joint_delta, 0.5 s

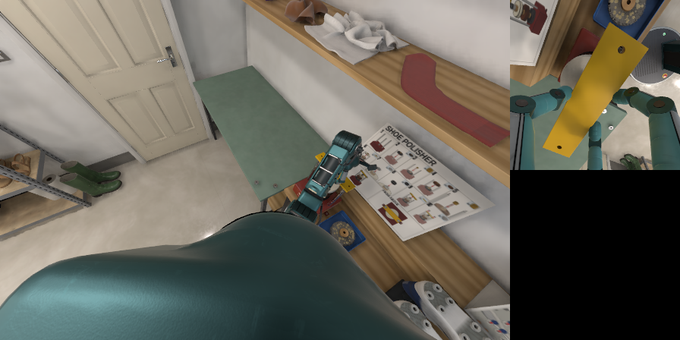R joints 21 30 96 -16 -89 -160, 534 -205 302, 0 0 -100, -69 72 0, 56, tips 0 -42 152, 29 17 151, -29 17 151. Torso joints 830. Camera 95 18 929, 49 14 -86, 27 -96 0

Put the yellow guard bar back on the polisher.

R499486486499527509485t500522494i494485496m506485496
